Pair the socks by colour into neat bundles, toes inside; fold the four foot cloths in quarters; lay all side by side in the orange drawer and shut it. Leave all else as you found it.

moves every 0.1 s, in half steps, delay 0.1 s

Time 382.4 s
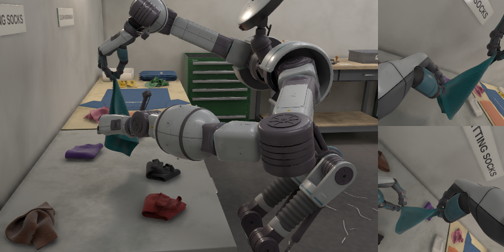C518 R434553575496594534401500488000t522552652i530570654m506569653e471506674 L437595554489540591599500512010t521458654i530427655m506427655e554567432

Lm500497500
Li500498500
hold
Lt500503500i500498500m500497500
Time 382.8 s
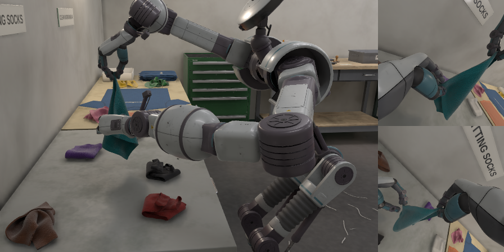C518 R434553575496594534401500488000t522552652i530570654m506569653e471506674 L437595554489540591599500512015t521460653i530424655m506424655e554567432

hold
hold
hold
L500502498t500503500i500497500m500497500
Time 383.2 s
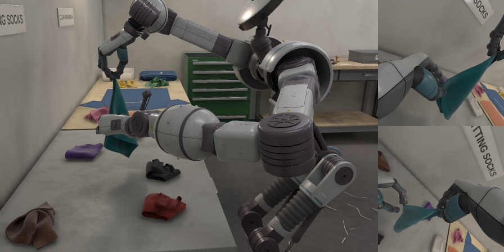C518 R434553575496594534401500488000t522552652i530570654m506569653e471506674 L437595554489540591599500512020t521463653i530422654m506422655e554567432

Lt501500500i500499500m500499500
L501504494t500503500i500496500m500497500
L501508488t500501500i500499500m500499500
L502510484t500504500i500496500m500496500
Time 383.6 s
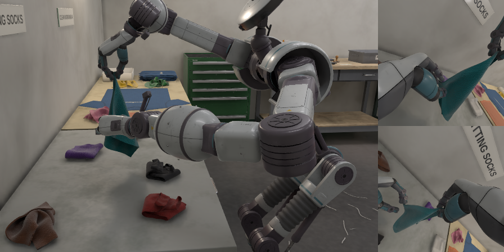C518 R434553575496594534401500488000t522552652i530570654m506569653e471506674 L437596552489540591599500512026t521465653i530419654m506419655e555566431

L502510484t500501500i500499500m500499500
L502510484t500504500i500497500m500497500
L502510484t500501500i500499500m501500500
L502510486t500504500i500496500m500496500
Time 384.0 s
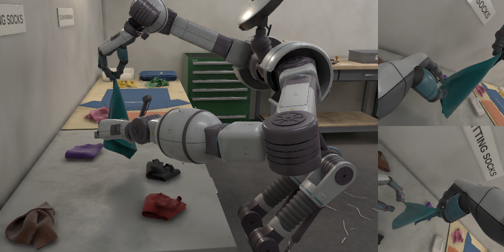C518 R434553575496594534401500488000t522552652i530570654m506569653e471506674 L437599549489540591599500512031t521468653i530416654m506416655e557565431

L502510486t501500500i500499500m500499500
L501508488t500504500i500497500m500496500
L501506492t500506500i500494500m500494500
hold
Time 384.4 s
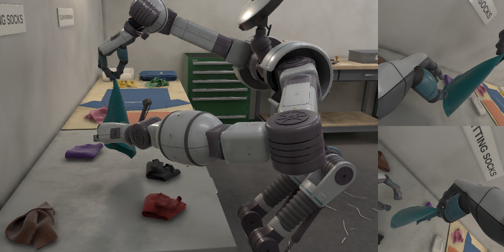C518 R434553575496594534401500488000t522552652i530570654m506569653e471506674 L438600546489540591599500512039t521471653i530413655m506412655e559565430

hold
hold
hold
hold
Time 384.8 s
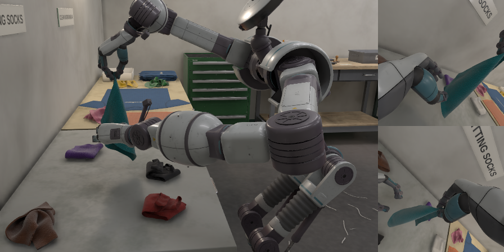C518 R434553575496594534401500488000t522552652i530570654m506569653e471506674 L438600546489540591599500512046t521475653i530409655m506409655e559565430

hold
hold
hold
hold
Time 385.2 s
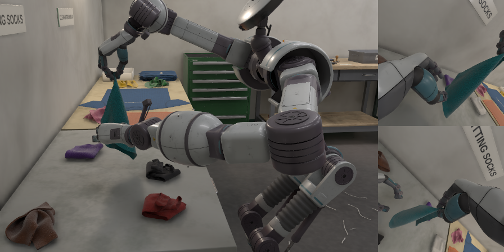C518 R434553575496594534401500488000t522552652i530570654m506569653e471506674 L438600546489540591599500512046t521475653i530409655m506409655e559565430

hold
hold
hold
hold
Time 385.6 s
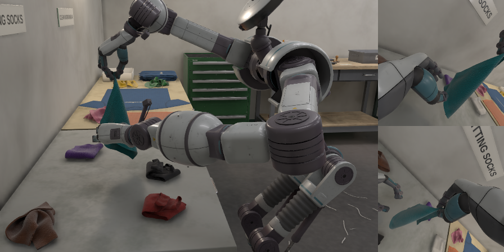C518 R434553575496594534401500488000t522552652i530570654m506569653e471506674 L438600546489540591599500512046t521475653i530409655m506409655e559565430

hold
hold
hold
hold
